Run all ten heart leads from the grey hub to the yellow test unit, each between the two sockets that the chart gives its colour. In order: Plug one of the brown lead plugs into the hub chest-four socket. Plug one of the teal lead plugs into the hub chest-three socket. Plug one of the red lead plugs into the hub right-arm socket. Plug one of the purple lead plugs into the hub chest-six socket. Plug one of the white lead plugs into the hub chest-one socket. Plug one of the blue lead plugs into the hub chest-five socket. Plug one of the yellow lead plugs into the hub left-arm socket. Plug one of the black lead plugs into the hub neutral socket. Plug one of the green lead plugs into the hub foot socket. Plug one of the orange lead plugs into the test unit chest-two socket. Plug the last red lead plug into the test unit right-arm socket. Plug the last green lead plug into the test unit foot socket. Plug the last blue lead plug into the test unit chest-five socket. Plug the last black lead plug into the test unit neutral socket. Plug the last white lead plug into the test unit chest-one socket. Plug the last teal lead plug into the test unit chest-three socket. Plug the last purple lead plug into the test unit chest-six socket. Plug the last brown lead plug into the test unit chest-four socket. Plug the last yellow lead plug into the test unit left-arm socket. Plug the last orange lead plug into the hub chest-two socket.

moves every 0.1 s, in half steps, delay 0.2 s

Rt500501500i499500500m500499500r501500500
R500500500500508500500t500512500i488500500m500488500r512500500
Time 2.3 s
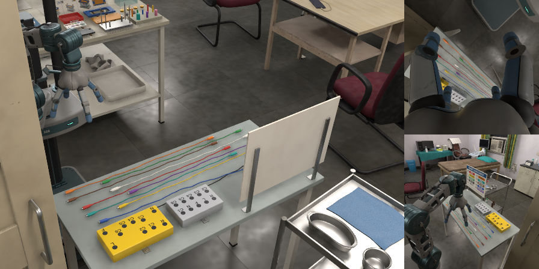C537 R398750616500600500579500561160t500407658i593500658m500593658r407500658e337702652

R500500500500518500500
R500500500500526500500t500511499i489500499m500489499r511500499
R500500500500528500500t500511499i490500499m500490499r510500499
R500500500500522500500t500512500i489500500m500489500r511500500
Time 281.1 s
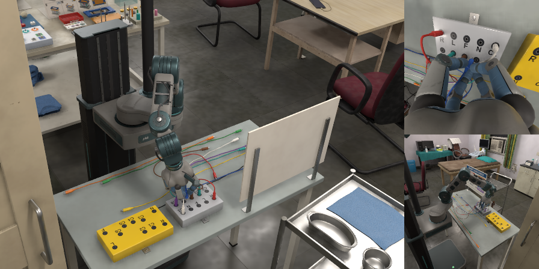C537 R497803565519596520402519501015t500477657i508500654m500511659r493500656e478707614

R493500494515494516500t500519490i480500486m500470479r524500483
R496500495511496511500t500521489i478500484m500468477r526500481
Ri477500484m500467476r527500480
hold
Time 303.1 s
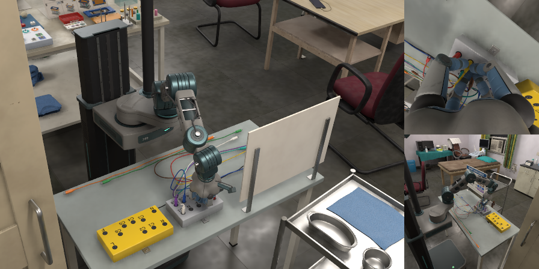C537 R517808562501595530407512466014t500478656i506500656m500511658r492500656e492717603

R506468504491500499500t500491500i523500503r474500502
R501456504481500495500r478500501
R501448504469500491500t500498501m500505501r486500501
R498436505456502487500r496500500
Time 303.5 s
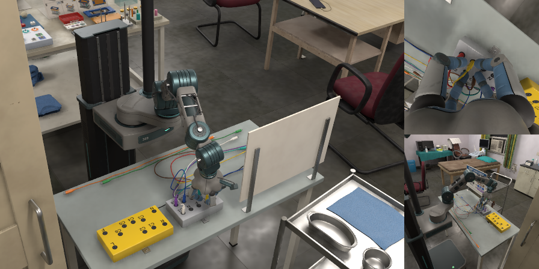C537 R518804563501596527407511465035t500472657i525500657m500525657r473500657e493714606

R497430508449504485500t500501500
R496428506449504485500r504500500
R493430505452504486500t500493500i507500500m500507500r499500500
R473444497463508487500t500481500i519500500m500519500r487500500
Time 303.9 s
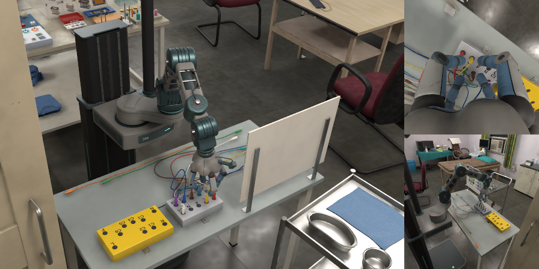C537 R519792563510599499407509464042t500469658i531500657m500530658r462500657e491701627

R450462492472516487500t500478500i523500500m500523500r482500500
R428478485473524485500i517500500r485500500
R419488484469528482500
R413496484469530482500
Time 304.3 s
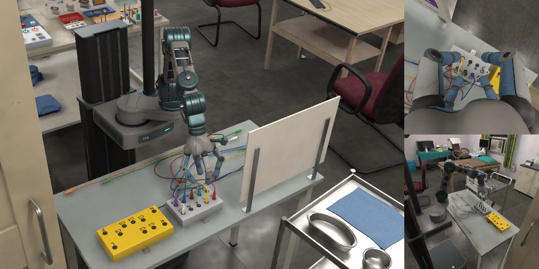C537 R513780562518594470406508468073t500453658i546500658m500545658r453500657e486694647

R409504481472532483500t500499500
R404516479475536484500
R400528481477538485500
R405552481482538488500e478512472
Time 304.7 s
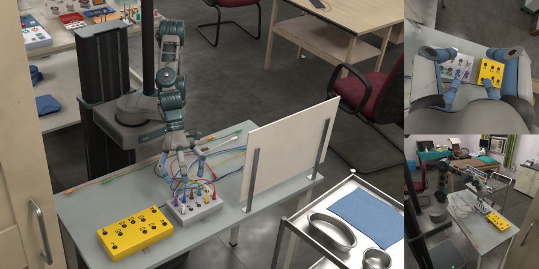C537 R496779558521582447402516486089t500446658i554500658m500554658r446500657e481692656

R418572482488534490500
R449574490492524495500
R476562492495514498500
R495536498
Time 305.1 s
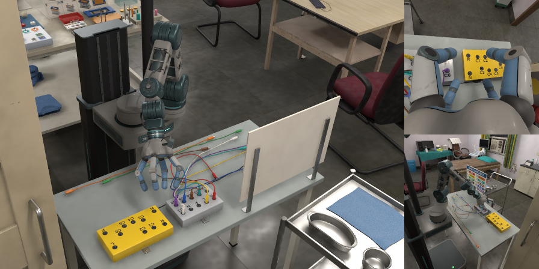C537 R476788553512572432404525509089t500446658i554500658m500554658r446500657e477694650

R500512500
R501502502
hold
hold
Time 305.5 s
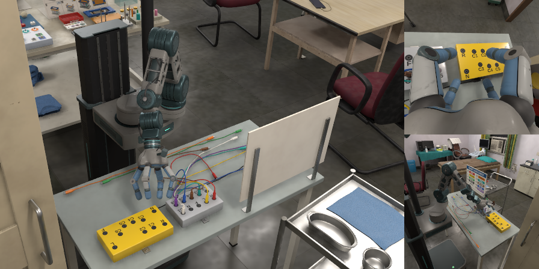C537 R473796552509570429405526514089t500446658i554500658m500554658r446500657e475696644

hold
hold
hold
hold
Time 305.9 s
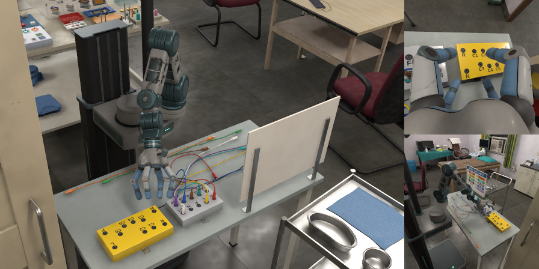C537 R473796553509570430405526514089t500446658i554500658m500554658r446500657e475696644

hold
R500528500
R500556500
R499564498
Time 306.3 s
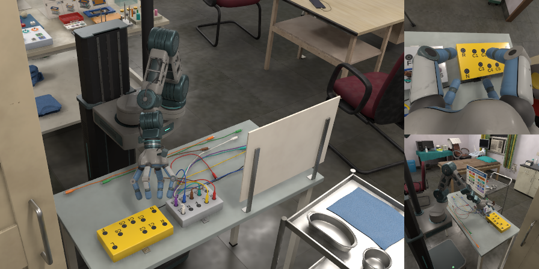C537 R473796553509570430405526514089t500446658i554500658m500554658r446500657e475696644

R500552500
R500538500
R497526503
R485514510
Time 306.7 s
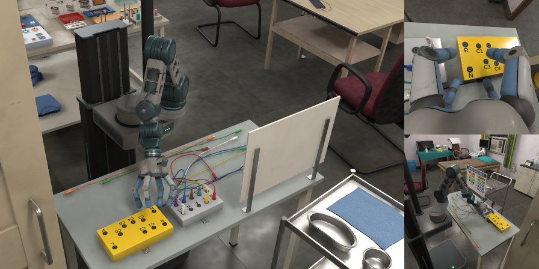C537 R473808552509571430405526514089t500446658i554500658m500554658r446500657e472700635

R469504520
R463500525
R463500525
R463500525
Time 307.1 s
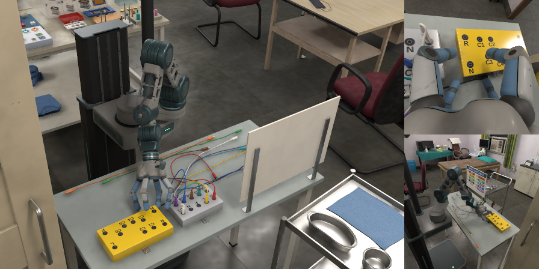C537 R470811555509570430405526514089t500446658i554500658m500554658r446500657e469702633

R463500525
R463500525
R463500525
R463502527e476504522
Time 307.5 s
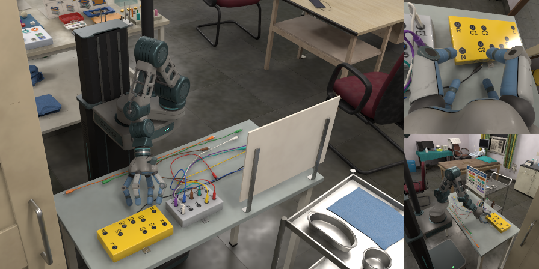C537 R462811560509570429405526514089t500446658i554500658m500554658r446500657e463702636

R464498524
R482482514
R496464501t500506500i494500500m500494500r506500500
R500446500t500512500i488500500m500488500r512500500
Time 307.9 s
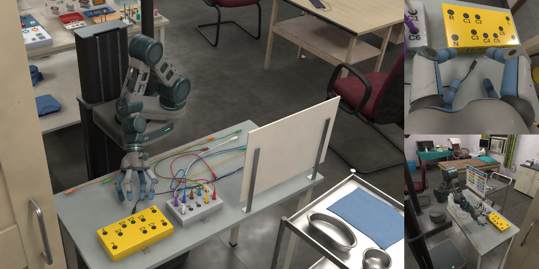C537 R454811566509570430405526514089t500446658i554500658m500554658r446500657e459702640

R496438501t500512500i488500500m500488500r512500500
R496456501t500513500i488500500m500487500r512500500
Rt500513500i487500500m500487500r512500500
R499498498t500513500i487500500m500487500r512500500
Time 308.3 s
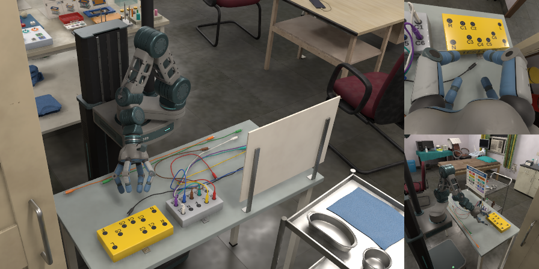C537 R453801566509570429405526514070t500456658i545500658m500545658r455500657e464697647

R500500500t500512500i487500500m500487500r512500500
Rt500506500i494500500m500494500r511500500
Rt500504500i494500500m500494500r505500500
Rt500502499i498500499m500498499r501500499
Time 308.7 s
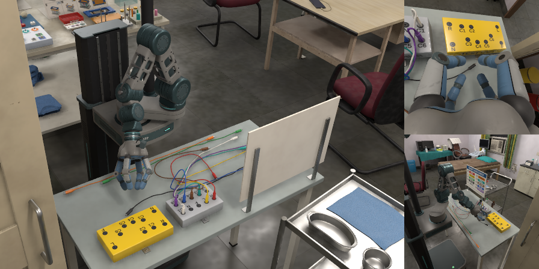C537 R453799566509570430405526514039t500472658i530500658m500530658r469500657e465696649

R500498500500498506500t500506498i492500497m500492497r505500498
R500494500500496517500t500501500i498500500m500498500r502500500
R500496500500496528500
R498504501499494537500m500502501
